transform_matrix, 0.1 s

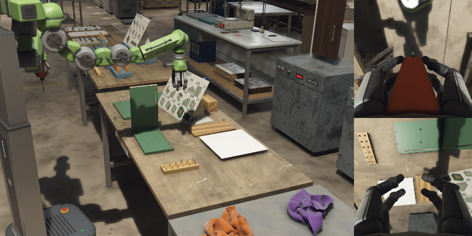R 646 -422 326, 0 0 -100, 36 93 0, 36, tips 19 -26 146, 18 26 146, -18 26 146, -18 -26 147. L 261 551 238, 0 0 -100, -92 40 0, 35, tips 19 25 145, 18 -26 146, -18 -25 146, -18 26 146. Base. Camera -612 -1996 988, 57 72 -39, 79 -62 0
right matrix: -0.932 0.362 0.002 0.646 0.362 0.932 -0.002 -0.422 -0.003 -0.001 -1.000 0.326; gripper: 0.036; thumb: 0.019 -0.026 0.146; index: 0.018 0.026 0.146; middle: -0.018 0.026 0.146; ring: -0.018 -0.026 0.147
left matrix: -0.402 -0.916 -0.005 0.261 -0.916 0.402 0.000 0.551 0.002 0.004 -1.000 0.238; gripper: 0.035; thumb: 0.019 0.025 0.145; index: 0.018 -0.026 0.146; middle: -0.018 -0.025 0.146; ring: -0.018 0.026 0.146
base: 0.000 0.000 0.000

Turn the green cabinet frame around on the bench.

right matrix: -0.934 0.357 0.002 0.636 0.357 0.934 -0.002 -0.388 -0.003 -0.001 -1.000 0.325; ring: -0.018 -0.026 0.146
left matrix: -0.402 -0.916 -0.005 0.261 -0.916 0.402 0.001 0.552 0.001 0.005 -1.000 0.239; gripper: 0.020; thumb: 0.018 -0.007 0.130; index: 0.017 0.017 0.124; middle: -0.019 0.018 0.123; ring: -0.019 -0.017 0.124
